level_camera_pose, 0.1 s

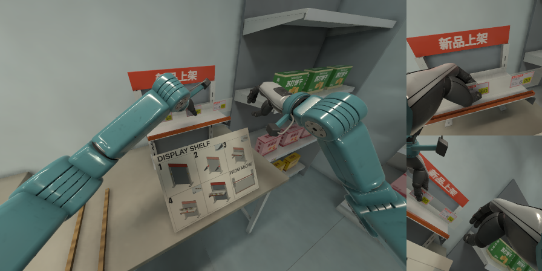R 166 179 425, -18 71 68, -18 -71 68, 28, tips 15 25 124, 21 68 125, 4 68 126. L -38 235 493, 43 80 42, 55 13 -82, 0, tips 16 -41 123, 21 -54 124, 5 -55 124. Base. Head -12 35. Camera 588, 0 57 82, 100 0 0
R541545356482571568482429568028t500500500i500500500m500500500 L491559373543580542555513418000t500500500i500500500m500500500 B500500500 E500500

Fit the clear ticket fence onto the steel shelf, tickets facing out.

Ri500499500 L490563374t502482492i499514494m500506497
